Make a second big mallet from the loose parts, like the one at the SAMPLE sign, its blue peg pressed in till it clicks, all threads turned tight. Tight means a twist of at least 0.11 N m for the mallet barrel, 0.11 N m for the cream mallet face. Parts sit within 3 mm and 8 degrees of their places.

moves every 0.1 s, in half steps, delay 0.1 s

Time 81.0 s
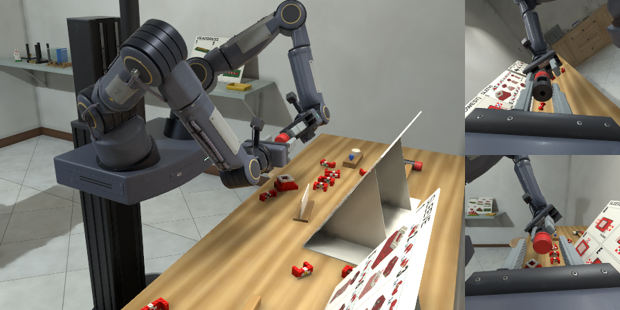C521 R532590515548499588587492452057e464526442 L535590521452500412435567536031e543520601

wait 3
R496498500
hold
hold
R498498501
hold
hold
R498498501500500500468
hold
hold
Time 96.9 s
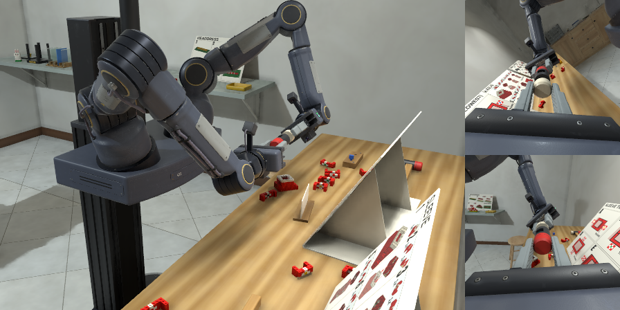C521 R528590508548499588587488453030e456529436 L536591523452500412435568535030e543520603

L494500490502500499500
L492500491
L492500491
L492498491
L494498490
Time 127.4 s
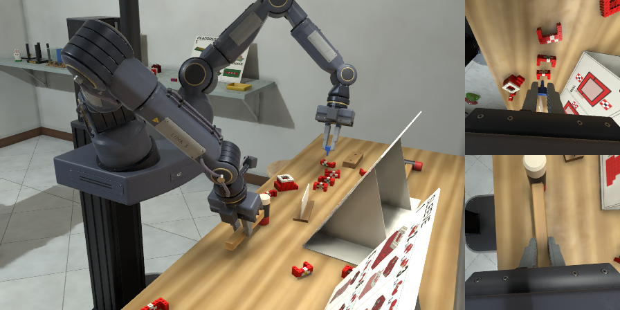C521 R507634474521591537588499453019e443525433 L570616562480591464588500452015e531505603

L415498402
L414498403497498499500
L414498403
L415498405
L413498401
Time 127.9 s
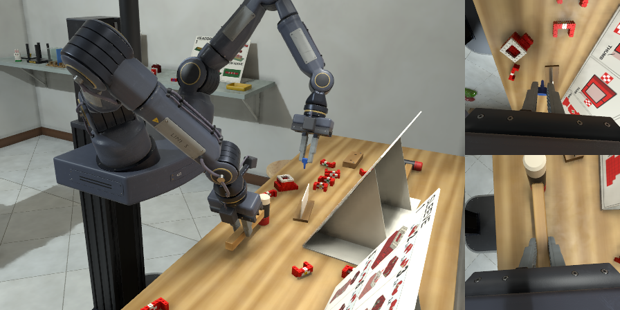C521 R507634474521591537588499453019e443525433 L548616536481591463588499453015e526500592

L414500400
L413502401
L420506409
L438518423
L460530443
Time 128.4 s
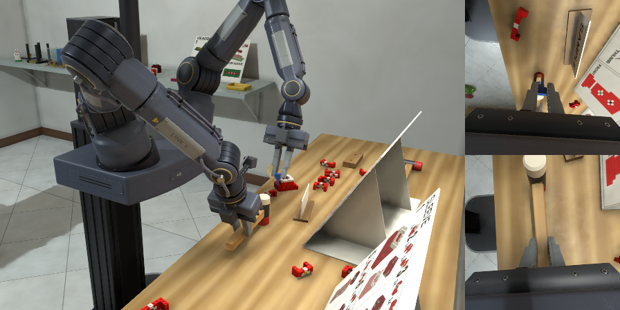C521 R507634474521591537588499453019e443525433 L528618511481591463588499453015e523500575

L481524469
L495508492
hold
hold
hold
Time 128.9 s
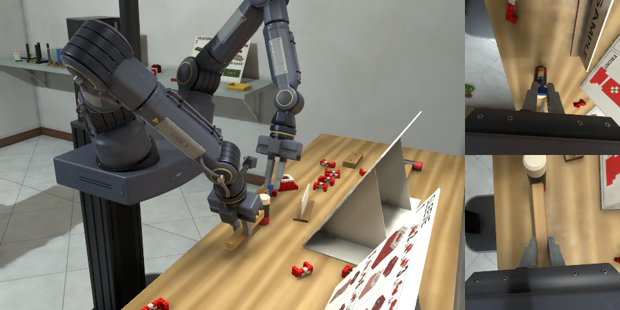C521 R507634474521591537588499453019e443525433 L526621507481591463588499453015e524502570

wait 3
L496502498
L491504494501500502500
L488508491
L488512491
L492514495
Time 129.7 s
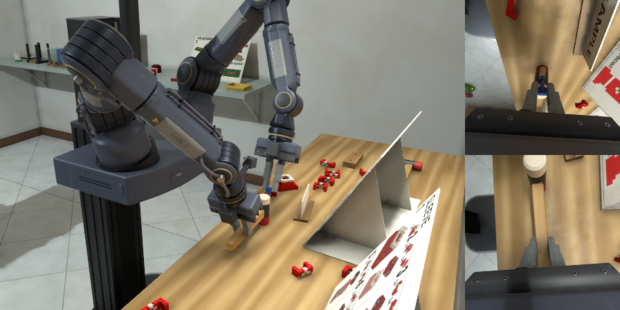C521 R507634474521591537588499453019e443525433 L524623505480591463588500453015e524503568

L496512498
L500506500
hold
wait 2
L497502502
L497504502
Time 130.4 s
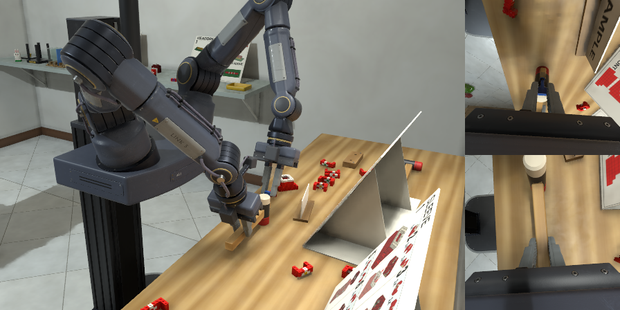C521 R507634474521591537588499453019e443525433 L523625505480591463588500453015e525505567

L498506501
L499508503
L499512503
L499512503
L499512503
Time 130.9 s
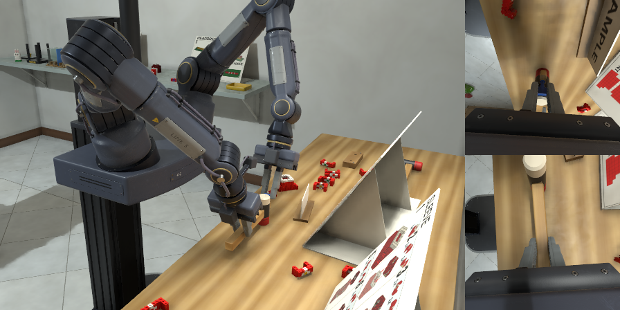C521 R507634474520591537588499453019e443525433 L523627505480591463588500453015e527507566

L499514503
L499514503
L499518503
L499520503
R498498501500500500500 L498498501500500500500
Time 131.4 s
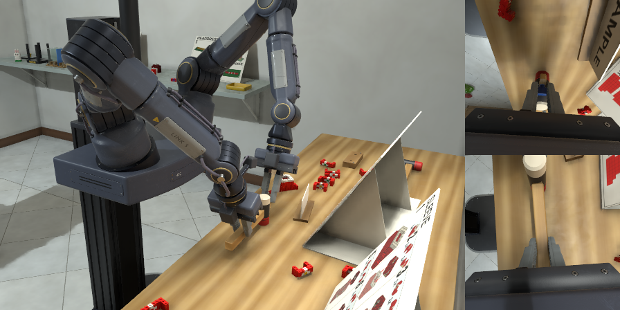C521 R507634474520591537588499453019e443525433 L523629505480590462588500453015e528508566

L499498503
hold
L499500503
hold
hold
hold
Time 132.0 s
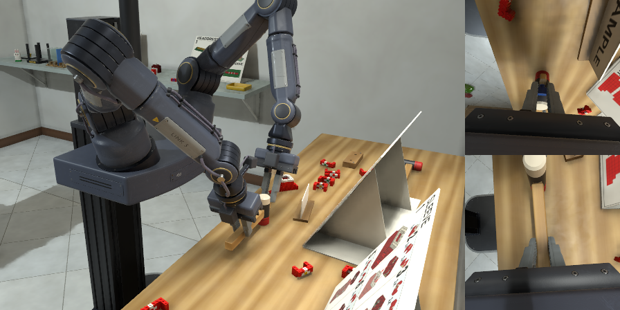C521 R507634474520591537588499453019e443525433 L523629505480590462588500453015e528508566

L499496503502500499500
L499494503
hold
L499496503
L499496503
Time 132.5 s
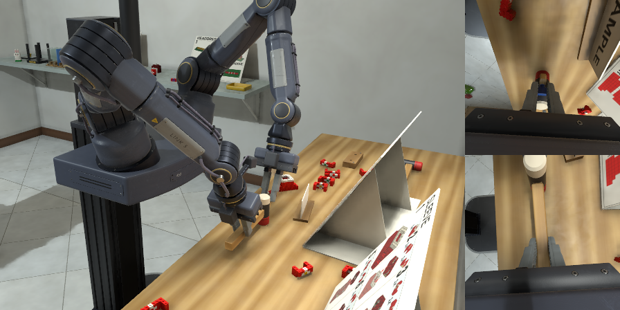C521 R507634474521590538588499453019e442526433 L523629505480591463588500453015e527507565

hold
L499496503500500500530
hold
hold
hold
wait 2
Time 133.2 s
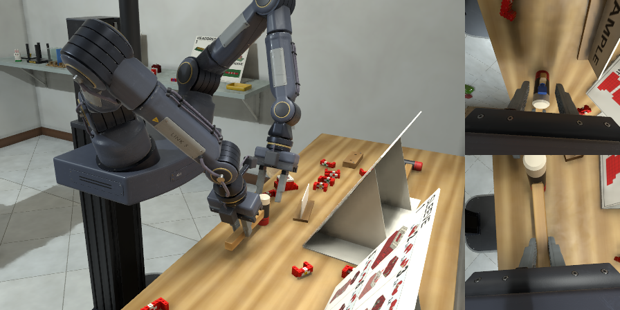C521 R507634474520591537588499453019e443525433 L523628505480591463588500453045e527507565

L499496503
L507476515
L514452529
R498502501503500498500 L521430546
R498506501507500496500 L526418552
R497510499510500494500 L526424550
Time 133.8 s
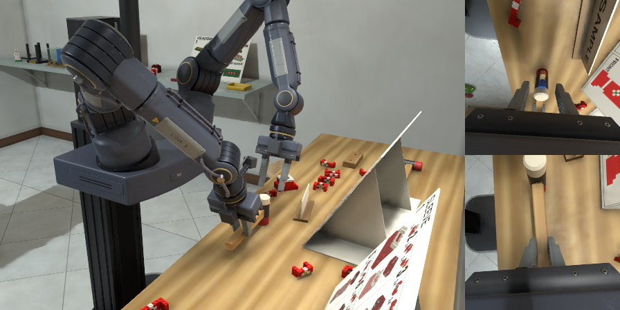C521 R507634474521590538588500453019e441527431 L527617512480591463588500453045e521498577

R499512498512500493500 L520442539
R498514497514500492500 L510466524
R497512499512500493500 L503488508
R497508499508500495500
R500504500
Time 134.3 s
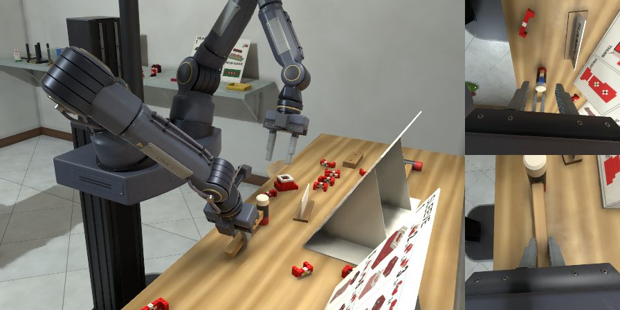C521 R506638473527584548588499453019e434538426 L530607518480591463588500453045e516494583

R500502500502500499500
hold
hold
R498498501
hold
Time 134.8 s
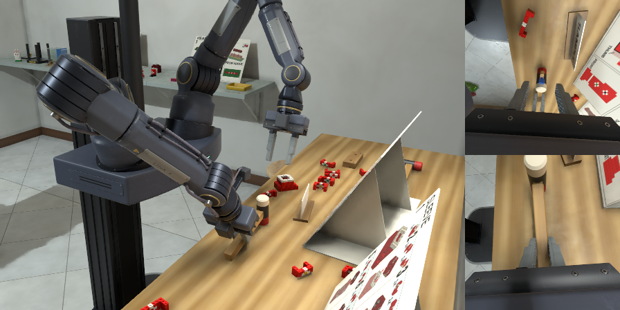C521 R507638473527583549588499453019e434538426 L530607518480591463588500453045e517494583

hold
hold
hold
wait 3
R498498501500500500533
hold
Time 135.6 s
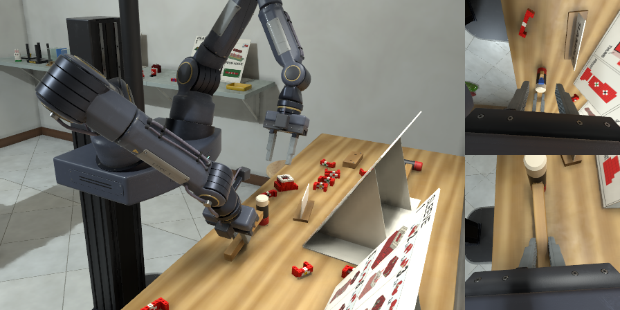C521 R506638473527583549588499453019e434538426 L530607518480591463588500453045e516494583

hold
hold
hold
hold
hold
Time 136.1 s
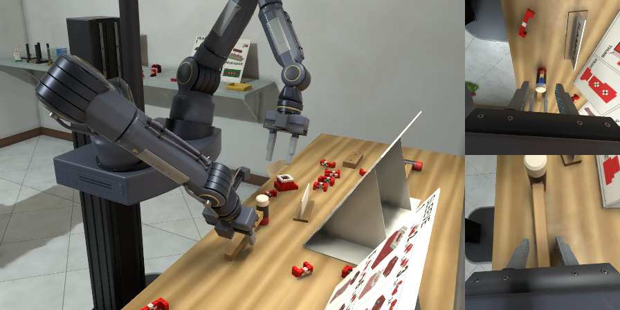C521 R506638473527583549588499453052e434538426 L530607518480591463588500453045e516494583

R499484503498500501500
R498460501495500503500
R495434492492500505500 L499498503
R485414476488500507500
R481414469488500507500
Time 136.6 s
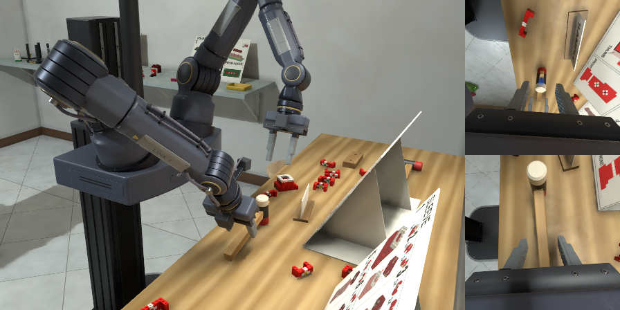C521 R506628471525586545588500453052e431526431 L530607518480591463588500453045e516494583

R482428471490500506500
R487452480
R493478493498500501500
R497496499
hold
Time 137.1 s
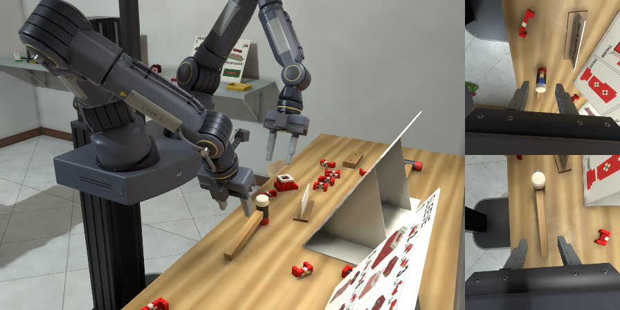C521 R502615466522589540588500453052e426517436 L530607518480591463588500453045e516494583

hold
hold
hold
hold
hold
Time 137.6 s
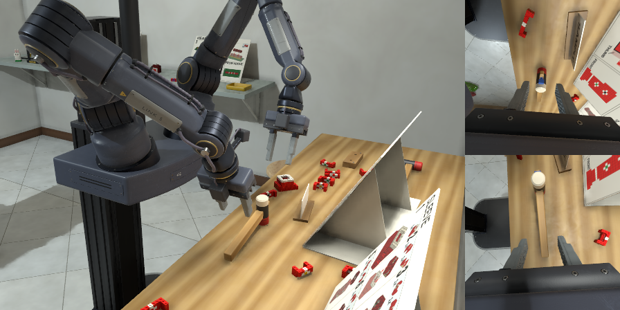C521 R503615466522589540588500453052e426517435 L530607518480591463588500453045e516494583

hold
hold
hold
hold
hold
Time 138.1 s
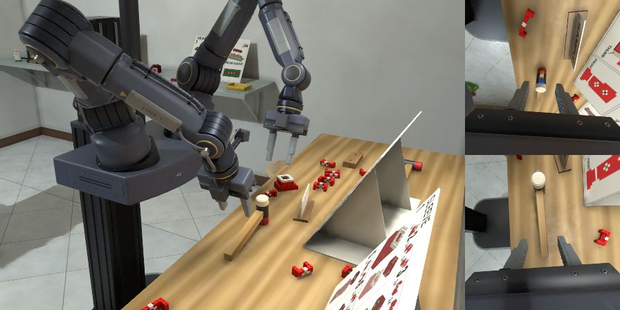C521 R503615466522589540588500453052e426517435 L530607518480591463588500453045e516494583

done
